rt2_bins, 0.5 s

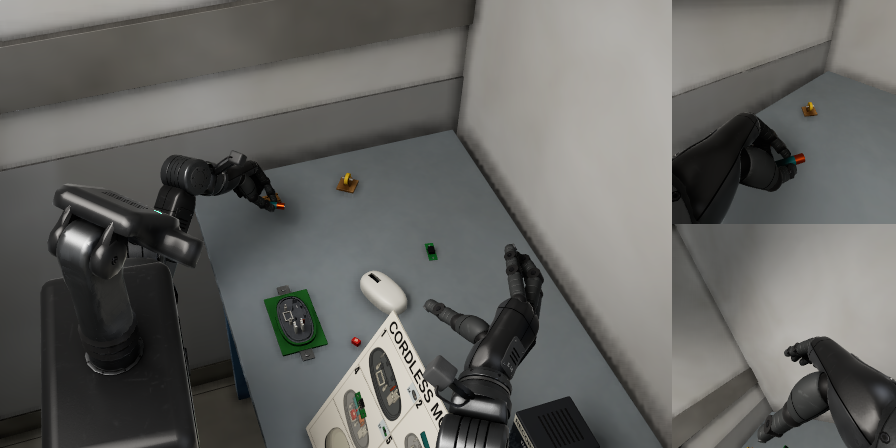R 438 -35 508, -5 98 -20, 90 14 42, 96, tips 15 -12 123, 21 106 124, 4 106 125, -13 107 122, -28 104 102. L 283 589 91, 54 -24 -81, -41 -91 0, 2, tips 16 -35 125, 16 -58 126, 7 -44 67, -10 -41 60, -22 -40 54. Base. Camera 114 -647 1300, 17 68 -72, 97 -24 0

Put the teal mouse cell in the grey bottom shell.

0 128 128 128 128 128 128 0 128 128 128 128 128 128 128 128 128 128 128 128 128 128 128 125 84 132 128 127 62 255 128 130 128 128 126 128 128 128 128 128 128 129 128 128 129 128 128 128
